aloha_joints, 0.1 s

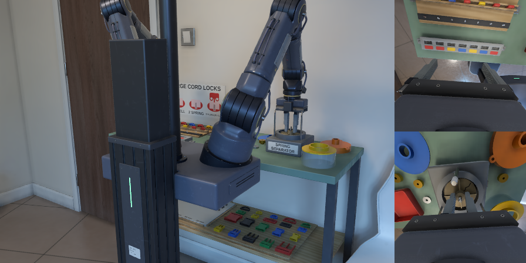R joints -14 31 -12 103 -19 49 16, 459 -195 86, 0 0 -100, 0 -100 0, 23. L joints 11 0 -16 105 -19 66 -20, 332 415 197, 0 0 -100, 0 -100 0, 110. Torso joints 478. Base. Camera -914 -741 442, 78 57 -24, 58 -81 -2
[0.190, 0.006, -0.274, 1.839, -0.340, 1.157, -0.347, 1.00, -0.244, 0.547, -0.208, 1.799, -0.327, 0.851, 0.284, 0.21, 0.478, 0.000, 0.000, 0.000]

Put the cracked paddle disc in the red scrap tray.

[0.190, 0.005, -0.274, 1.840, -0.340, 1.158, -0.348, 1.00, -0.260, 0.505, -0.204, 1.784, -0.322, 0.911, 0.282, 0.11, 0.478, 0.000, 0.000, 0.000]
